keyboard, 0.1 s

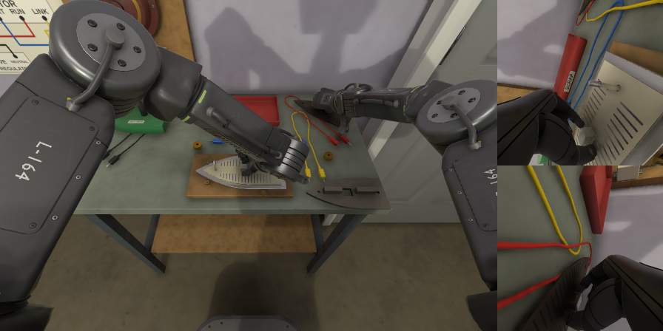R 252 504 635, 35 72 60, -87 1 50, 15, tips 13 20 104, 13 59 105, 5 36 63, -9 33 55, -18 33 50. L -10 479 367, -50 87 3, 0 3 -100, 15, tips 13 -20 104, 12 -59 105, 5 -36 62, -8 -34 55, -18 -33 50. Base. Head 0 52. Camera 522, 0 79 61, 100 0 0

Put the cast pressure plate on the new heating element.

R> r8 x1 L> r3 x1
